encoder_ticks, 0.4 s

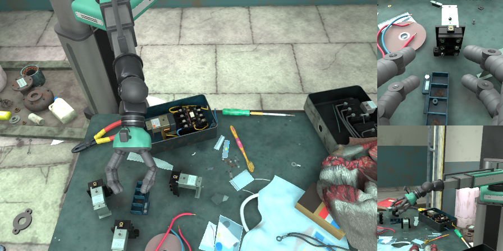R joints 45 103 109 -24 -34 118, 648 -669 909, 43 -74 -52, -87 -50 0, 50, tips 18 -33 146, 18 33 147, -18 33 147, -18 -32 146. Torso joints 707. Camera 987 -898 1621, -35 51 -78, 86 51 -4
2556,103,109,1778,1656,3394,50,18,-33,146,18,33,147,-18,33,147,-18,-32,146,707

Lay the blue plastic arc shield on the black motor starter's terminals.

2555,102,108,1769,1666,3402,50,18,-33,146,18,33,147,-18,33,147,-18,-33,147,683
